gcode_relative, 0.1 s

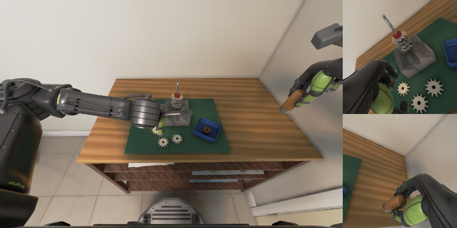R 370 -360 1110, 0 1 -100, 91 -41 0, 19, tips 14 28 124, 24 65 126, 6 60 124, -10 43 56, -22 42 51. L 407 32 930, 0 -7 -100, -100 0 0, 34, tips 15 -13 110, 15 -81 111, 6 -44 74, -10 -40 66, -21 -39 60. Base. Head 0 49. Camera 100 -2 1350, 66 0 -75, 0 -100 0

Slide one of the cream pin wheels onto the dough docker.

T1 G91 G1 X0.0 Y0.0 Z0.0 A0.0 B0.0 C0.0 S4.3
T2 G91 G1 X-3.7 Y1.6 Z-20.4 A0.9 B0.0 C0.2 S34.5
